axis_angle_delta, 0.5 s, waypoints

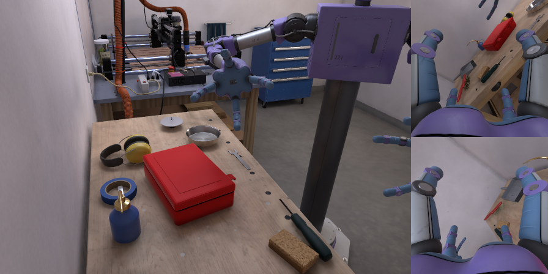R 692 -424 339, 99 14 6, 3 23 -97, 195, tips 0 -110 179, 109 0 179, 0 109 179, -109 0 179. L 729 38 211, 23 -97 -7, -97 -23 0, 195, tips 0 110 179, 110 0 179, 0 -110 179, -110 0 179. Camera 1499 -291 624, -85 -22 -47, -25 97 1

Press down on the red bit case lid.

right position: -1.7 -5.3 -4.8; rotation: -0.78 0.20 -0.60 32.9; thumb: 0.0 0.0 0.0; index: 0.0 0.0 0.0; middle: 0.0 0.0 0.0; ring: 0.0 0.0 0.0
left position: 0.0 0.0 0.0
